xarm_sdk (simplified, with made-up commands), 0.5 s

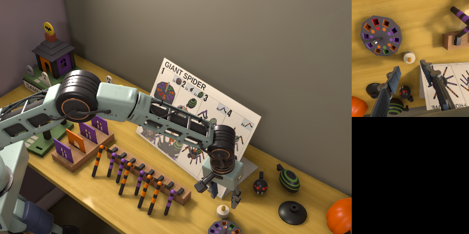R 698 -1 84, 12 16 -98, -82 57 -1, 55. Base. Camera 536 -781 1131, 2 73 -68, 100 -2 0
arm.set_servo_cartesian([698.4, -1.2, 84.3, -179.5, 11.3, -124.5])
arm.set_gripper_position(340)
base.move(0.0, 0.0, 0.0)

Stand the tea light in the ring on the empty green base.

arm.set_servo_cartesian([698.6, -1.3, 53.6, -179.9, 11.0, -124.6])
